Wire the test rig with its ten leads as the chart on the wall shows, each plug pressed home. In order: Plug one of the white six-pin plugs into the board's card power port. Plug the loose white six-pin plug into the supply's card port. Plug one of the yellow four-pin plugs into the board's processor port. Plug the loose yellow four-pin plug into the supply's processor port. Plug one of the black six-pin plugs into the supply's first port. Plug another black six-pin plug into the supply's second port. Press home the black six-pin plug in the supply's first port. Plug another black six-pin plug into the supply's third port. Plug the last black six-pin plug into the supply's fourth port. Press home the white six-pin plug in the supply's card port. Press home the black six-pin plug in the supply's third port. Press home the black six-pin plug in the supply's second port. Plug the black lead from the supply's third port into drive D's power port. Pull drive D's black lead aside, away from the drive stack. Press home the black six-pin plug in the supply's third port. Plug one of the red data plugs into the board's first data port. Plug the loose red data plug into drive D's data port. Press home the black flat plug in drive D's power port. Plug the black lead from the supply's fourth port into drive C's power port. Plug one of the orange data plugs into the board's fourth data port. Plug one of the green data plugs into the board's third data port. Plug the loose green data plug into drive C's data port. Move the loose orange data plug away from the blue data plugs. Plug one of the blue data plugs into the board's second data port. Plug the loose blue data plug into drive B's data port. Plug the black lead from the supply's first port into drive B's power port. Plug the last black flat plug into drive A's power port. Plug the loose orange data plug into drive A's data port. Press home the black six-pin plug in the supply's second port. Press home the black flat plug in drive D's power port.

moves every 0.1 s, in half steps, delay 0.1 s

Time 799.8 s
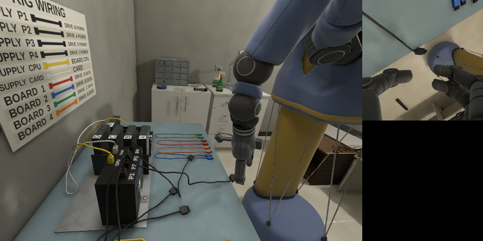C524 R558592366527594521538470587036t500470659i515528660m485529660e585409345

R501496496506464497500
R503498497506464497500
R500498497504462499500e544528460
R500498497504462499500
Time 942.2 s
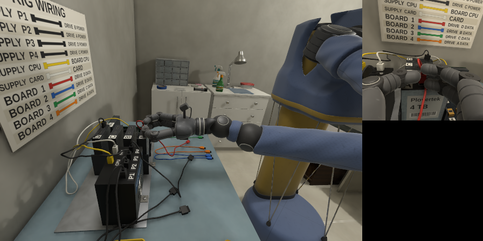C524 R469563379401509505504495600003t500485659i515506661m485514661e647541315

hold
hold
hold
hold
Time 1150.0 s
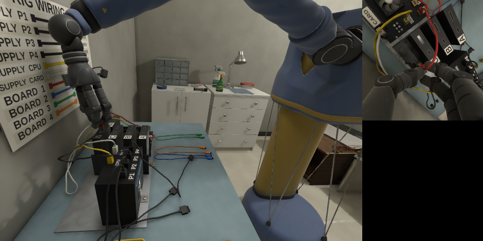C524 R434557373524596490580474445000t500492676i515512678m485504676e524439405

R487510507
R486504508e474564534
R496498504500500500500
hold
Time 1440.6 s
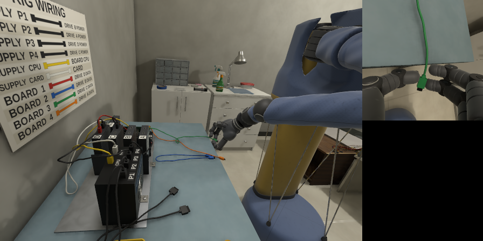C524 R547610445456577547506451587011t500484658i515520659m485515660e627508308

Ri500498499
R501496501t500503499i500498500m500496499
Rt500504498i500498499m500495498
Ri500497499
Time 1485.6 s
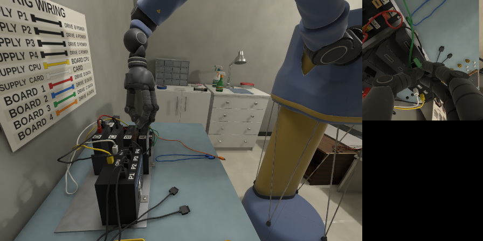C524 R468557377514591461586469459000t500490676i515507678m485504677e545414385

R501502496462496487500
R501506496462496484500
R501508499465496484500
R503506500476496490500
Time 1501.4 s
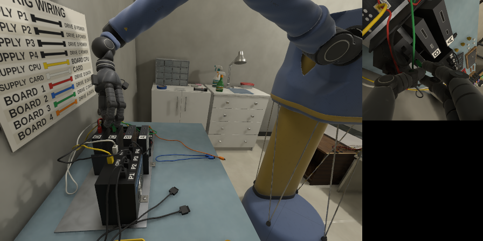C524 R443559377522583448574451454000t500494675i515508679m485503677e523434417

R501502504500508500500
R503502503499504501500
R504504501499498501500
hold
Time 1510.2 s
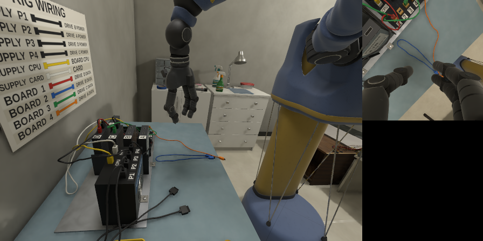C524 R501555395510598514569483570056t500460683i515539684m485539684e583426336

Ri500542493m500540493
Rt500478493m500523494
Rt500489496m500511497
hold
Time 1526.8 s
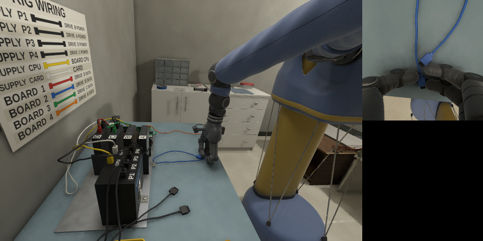C524 R532606399495600499485500599011t500481658i515513660m485517659e585462323

Ri500498499
Rt500504499m500496500
Ri500498500
Ri500498500m500495500
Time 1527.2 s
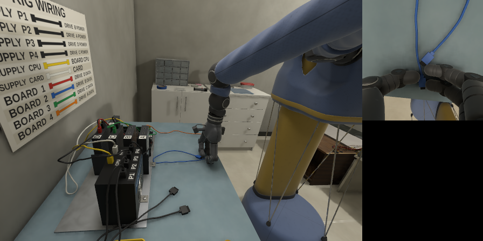C524 R532607399495600499485500599008t500484657i515512659m485516658e585462323

Rt500503498i500497499m500495499
Rt500504498
Ri500498499
Rt500504499
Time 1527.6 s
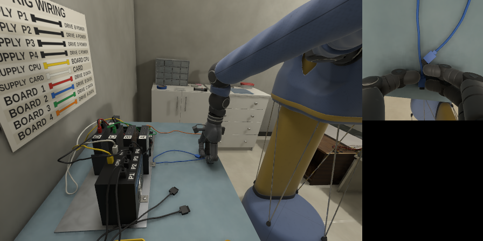C524 R532607399495600499485500599006t500484657i515509658m485515659e585462323

R504496501m500495499
R507488502i500499500
R520486500t500504498i500498500
R541488496t500505498
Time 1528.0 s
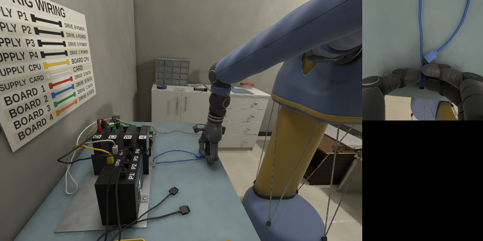C524 R533606399495600499485500599004t500485658i515509658m485515659e585461322

R558492494m500495499
R564494491i500499500m500494498
R562496492i500499500
R559498495t500505497
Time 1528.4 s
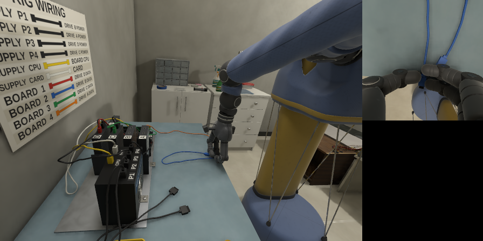C524 R543604397495600499485500599003t500486658i515507658m485515660e593459319

R551502498i500499500e526500489
R535506499
R520508503
R508504503
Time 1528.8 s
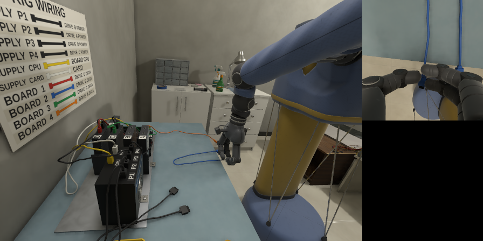C524 R554605396495600499485500599002t500486658i515506658m485515660e599459316

hold
hold
hold
Rt500503499m500496499
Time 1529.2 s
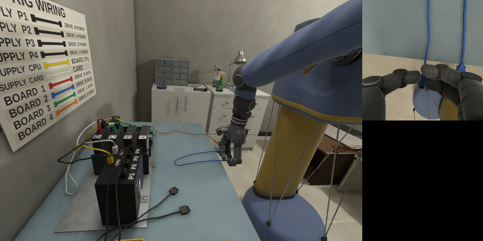C524 R555606396495600499485500599002t500486658i515506658m485515660e599460316

Rt500501500m500499500
Rt500498500i500502500m500501500
Rt500497500i500503500m500503500
Rt500496500i500505500m500505500
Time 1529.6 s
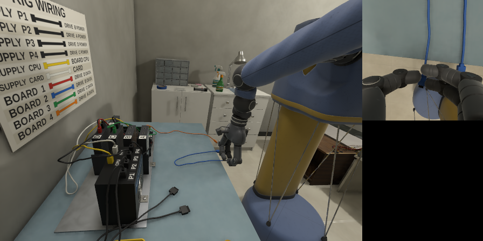C524 R555606396495600499485500599003t500485659i515506658m485515661e599460316

Rt500491500i500514501m500509500
Ri500513502m500506500
Rt500495500i500510502
Ri500505501m500500499
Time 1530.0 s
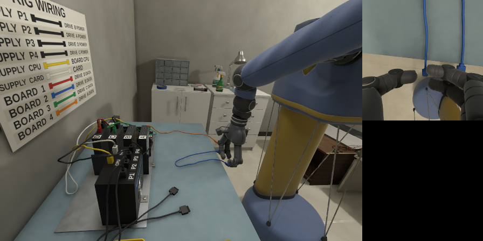C524 R555606396495600499485500599021t500477659i515518659m485523661e599460316

hold
hold
hold
hold
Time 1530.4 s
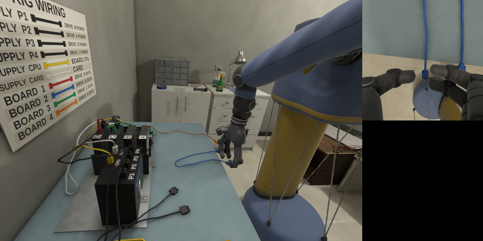C524 R555606396495600499485500599025t500475659i515522660m485523660e599460316

hold
hold
hold
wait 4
R500502506500502514500
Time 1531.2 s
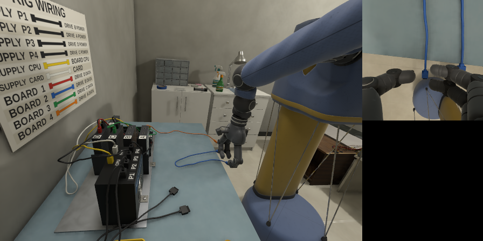C524 R555606396495600499485500599025t500475659i515523660m485523660e599460316

R500506508498504527500
R503508509498504533500
R500508508498506533500
R500512506498504527500
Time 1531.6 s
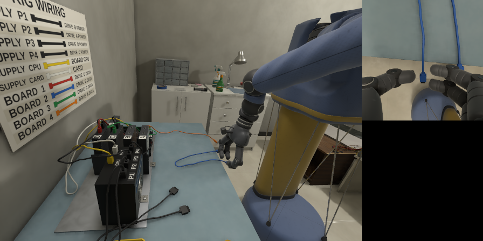C524 R554608397477597499487498599025t500475659i515523660m485523660e607466312

R500514503498502518500
R500514503500502514500
R500512503500504514500
hold
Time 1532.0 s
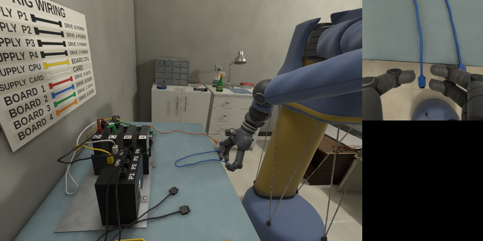C524 R553611398465594499490498599025t500475659i515523660m485523660e619479307

hold
R501498501
hold
hold
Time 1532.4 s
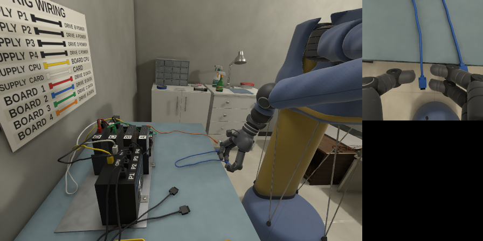C524 R553612398462593499491497600025t500475659i515523660m485523660e625483306

Rt500506500i500495500m500495500
hold
Rt500505500i500495500m500495500
Rt500503500i500495500m500495500
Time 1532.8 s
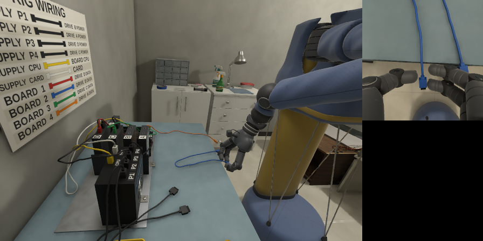C524 R553612398462593499491497600016t500481659i515519660m485519660e626483306

Rt500503500i500495500m500495500
Rt500498500i500495500m500499500
Ri500495500m500501500
Ri500495500
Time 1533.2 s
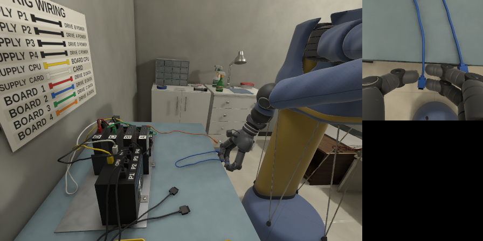C524 R553612398462593499491497600011t500481659i515513660m485516660e626484306

Ri500495500
Ri500495500
Ri500495500
Ri500495500
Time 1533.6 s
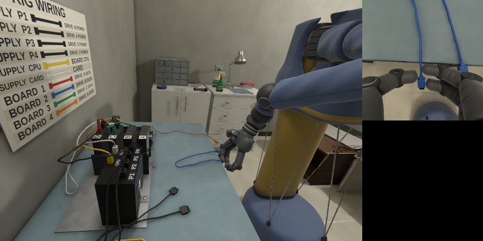C524 R553612398462593499491497600010t500480659i515507660m485517660e626483306

Rt500504499i500499499m500498499
Rt500508497i500498498m500495498
Ri500498498
Rt500505498
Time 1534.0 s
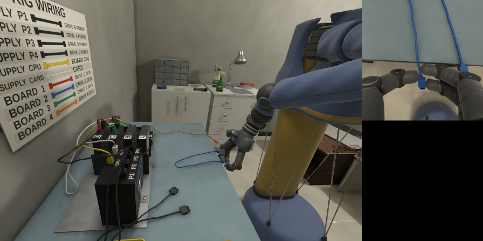C524 R553612398462593499491497600006t500482658i515505660m485516660e626483306

hold
hold
R501484501500500489500t500505498m500495499
R500468500500500475500i500497498m500495498
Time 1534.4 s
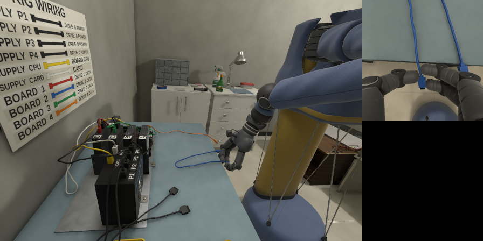C524 R553612398463593499491497600005t500483658i515505659m485516660e626483306

R493456501500500466500t500506497i500496498m500494498
R486446500499500465500t500507497i500495498m500493497e395386550
R472438497498500472500t500507496m500492497
R462440498499500482500t500508495i500494497m500492496
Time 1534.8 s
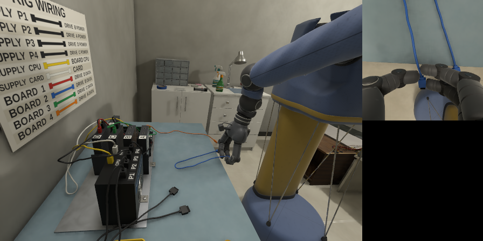C524 R551602397485599499491500600004t500484659i515504659m485516660e605462313

R473462498502500490500t500509495m500491496
Ri500494497
hold
hold
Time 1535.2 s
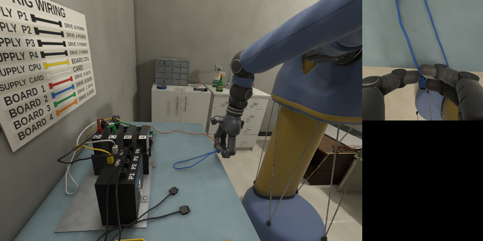C524 R547596396491600500491500600003t500484658i515503659m485516660e600452318

Rt500509495
hold
R511508503499498504500
R531526503497498514500
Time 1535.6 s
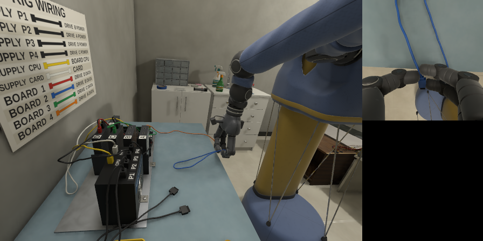C524 R547597396491600499491500600003t500484658i515503659m485516660e599452318

R542540503497496520500
R540542503498496521500
R527538505498498521500
R514532503497498520500
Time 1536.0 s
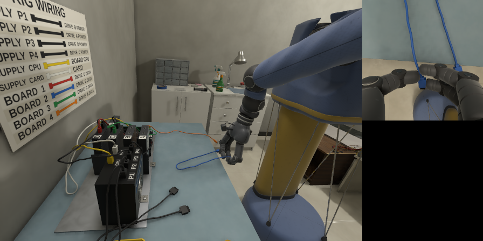C524 R554605397477597498488500599003t500484658i515503659m485516660e607463313

R506528503496496518500
R501526504496496518500
R503518503498498516500
hold
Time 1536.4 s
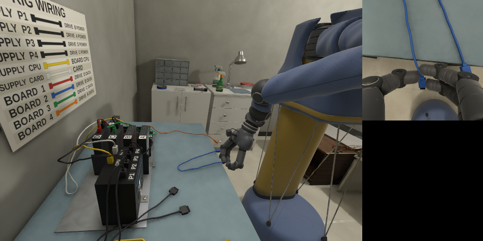C524 R554612397465593495486500599002t500484658i515502659m485516660e615478308

R501498501
Re494496500
R500498503
hold
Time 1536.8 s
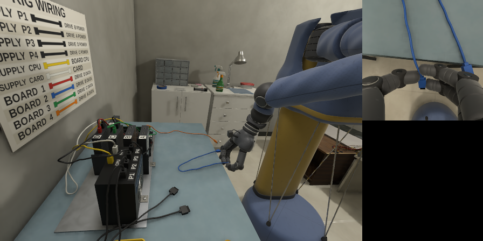C524 R554612397463593495486500599002t500484658i515502659m485516660e619481307

Rt500508496i500497498m500492496
Rt500501498i500507500m500498498
Rt500494500i500517501m500505499
Rt500492501i500518501m500507500
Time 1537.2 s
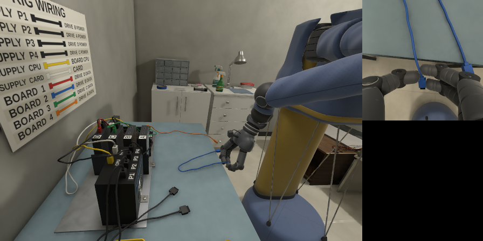C524 R554612397463593495486500599006t500483658i515507659m485516660e619481307

Rt500492501i500515501m500507500
Rt500496501i500507501m500504501
Rt500499500i500502500m500501500
hold
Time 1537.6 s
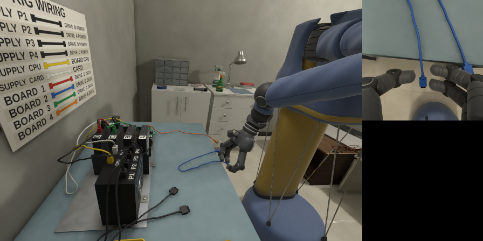C524 R554612397463593495486500599025t500475659i515523660m485523660e619481307

hold
hold
hold
hold
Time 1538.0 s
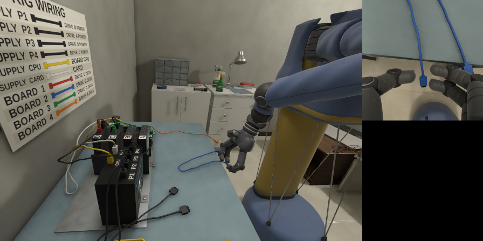C524 R554612397463593495486500599025t500476659i515523660m485523660e619481307

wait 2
R501498501507498504500
R500500503515496510500
R503500500518496513500
R503502500518496513500
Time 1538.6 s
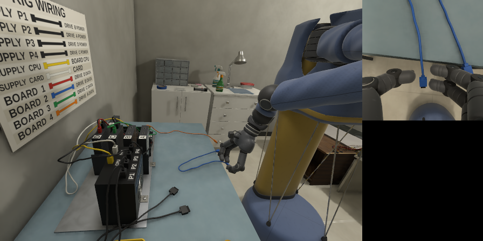C524 R554613397460592499484494599025t500476659i515523660m485523660e631486305

R499500501513498510500
hold
hold
hold
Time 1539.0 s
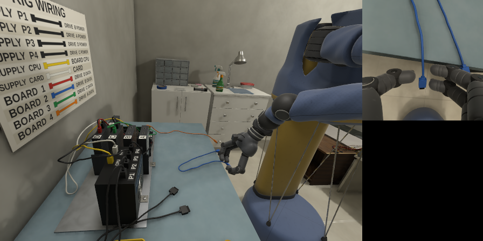C524 R553613397454589506484485597025t500476659i515523660m485523660e649495304

R504498501500500500500t500505500i500496500m500496500
Rt500506500i500495500m500495500
Ri500495500m500495500
Rt500503500i500495500m500495500
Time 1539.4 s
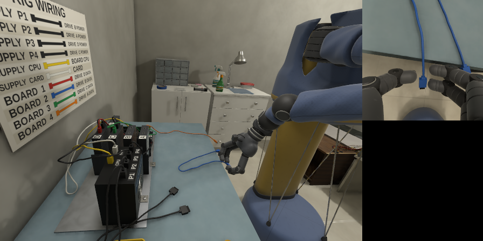C524 R554613397454589506484485597018t500479659i515520660m485520660e650495304

Rt500503500i500495500m500495500
Rt500503500i500495500m500495500
Rt500498500i500495500m500500499
Ri500495500m500501500
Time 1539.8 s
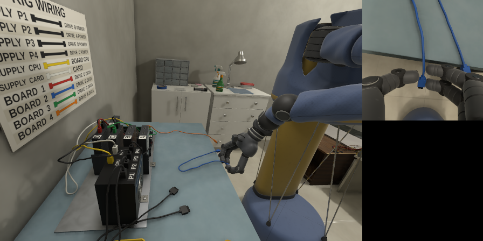C524 R554613397454589506484485597009t500483659i515514660m485515660e650495304

Ri500495500
Ri500495500
Ri500495500
Ri500495500
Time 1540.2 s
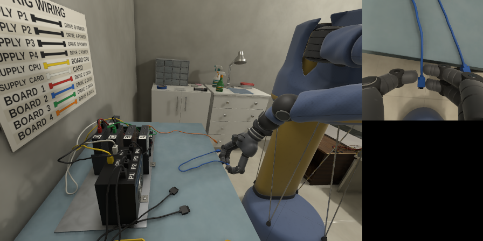C524 R554613397454589506484485597010t500480659i515508660m485516660e650495304

Rt500504499i500499499m500498499
Rt500507497i500498498m500496498
Ri500498498
Rt500505498m500496499
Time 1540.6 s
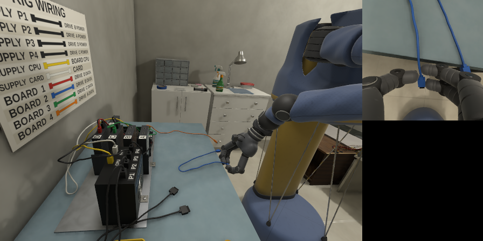C524 R554613397454589506484485597006t500482659i515506660m485515660e650495304

hold
Rm500495498
Rt500505498i500497499
hold
